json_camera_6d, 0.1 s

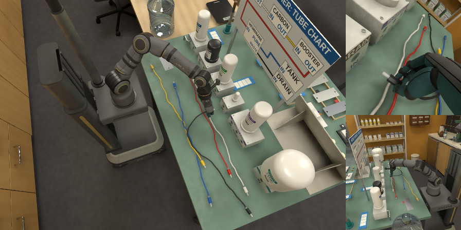R 187 -22 1106, 9 24 97, 22 94 -26, 8, tips 12 30 104, 21 51 105, 5 50 105. Base. Camera 1043, 0 -41 -91
{"arm": {"position": [0.187, -0.022, 1.106], "rotation": [0.971, -0.236, -0.030, 0.221, 0.941, -0.257], "gripper": 0.008, "thumb": [0.012, 0.030, 0.104], "index": [0.021, 0.051, 0.105], "middle": [0.005, 0.050, 0.105]}, "base": [0.000, 0.000, 0.000]}

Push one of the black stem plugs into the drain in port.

{"arm": {"position": [0.213, -0.031, 1.110], "rotation": [0.964, -0.267, -0.016, 0.254, 0.933, -0.254], "gripper": 0.000, "thumb": [0.015, 0.053, 0.094], "index": [0.018, 0.039, 0.100], "middle": [0.004, 0.038, 0.100]}, "base": [0.000, 0.000, 0.000]}
